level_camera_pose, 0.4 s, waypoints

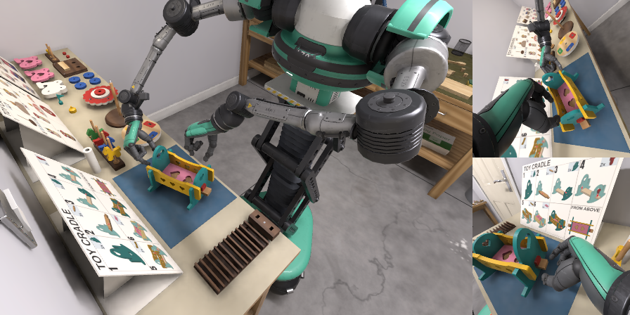R -250 675 636, 64 70 -31, -44 0 -90, 20, tips 15 22 124, 15 72 125, 6 43 74, -10 40 66, -21 39 60. L -76 566 555, -12 96 -24, 91 1 -42, 18, tips 15 -24 124, 15 -70 126, 7 -44 74, -10 -40 66, -22 -39 60. Base. Camera 747, 4 72 70, 100 -6 0
R437669409564570469456500410020t500500500i500500500m500500500r500500500l500500500 L481641389488596476591501458018t500500500i500500500m500500500r500500500l500500500 B500500500

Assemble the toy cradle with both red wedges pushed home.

R437653422564570469456500410021r500500499l500500499 L489637387488596476591500458018i500501500
